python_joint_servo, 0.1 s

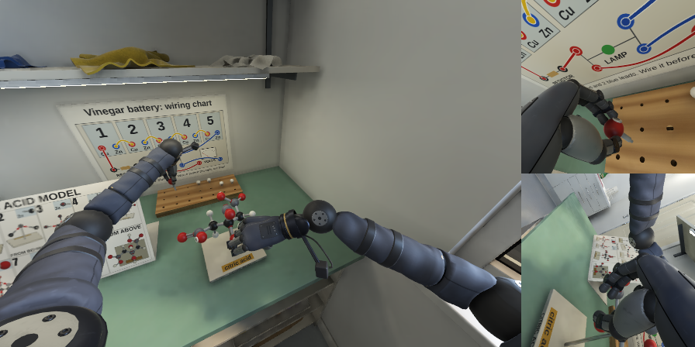R joints 72 15 -81 101 112 -43 -73, 374 183 168, 11 57 -82, -68 64 36, 24, tips 16 27 124, 24 67 125, 6 65 125, -10 40 66, -21 39 59. L joints 53 59 -34 70 25 -91 65, 570 635 144, -2 8 -100, -31 -95 -7, 22, tips 15 -29 124, 24 -66 126, 6 -67 125, -10 -42 56, -22 -42 51. Torso joints 708. Base. Head 22 33. Camera 133 33 589, 78 31 -55, 37 -93 0
right.servo_j([1.259, 0.260, -1.409, 1.756, 1.951, -0.748, -1.271])
right.gripper.move(0.024)
right.move_thumb(0.016, 0.027, 0.124)
right.move_index(0.024, 0.067, 0.125)
right.move_middle(0.006, 0.065, 0.125)
right.move_ring(-0.010, 0.040, 0.066)
right.move_little(-0.021, 0.039, 0.059)
left.servo_j([0.924, 1.024, -0.588, 1.226, 0.431, -1.582, 1.131])
left.gripper.move(0.022)
left.move_thumb(0.015, -0.029, 0.124)
left.move_index(0.024, -0.066, 0.126)
left.move_middle(0.006, -0.067, 0.125)
left.move_ring(-0.010, -0.042, 0.056)
left.move_little(-0.022, -0.042, 0.051)
torso.move(0.708)
base.move(0.000, 0.000, 0.000)
head.move(0.382, 0.580)

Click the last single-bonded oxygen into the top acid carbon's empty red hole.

right.servo_j([1.262, 0.278, -1.435, 1.681, 2.001, -0.746, -1.110])
right.gripper.move(0.014)
right.move_thumb(0.016, 0.031, 0.123)
right.move_index(0.024, 0.066, 0.125)
right.move_middle(0.006, 0.063, 0.124)
right.move_ring(-0.010, 0.041, 0.066)
right.move_little(-0.021, 0.039, 0.060)
left.servo_j([0.861, 1.097, -0.503, 1.352, 0.640, -1.508, 0.969])
left.gripper.move(0.007)
left.move_thumb(0.015, -0.039, 0.122)
left.move_index(0.023, -0.062, 0.125)
left.move_middle(0.006, -0.063, 0.124)
left.move_ring(-0.011, -0.042, 0.056)
head.move(0.380, 0.580)
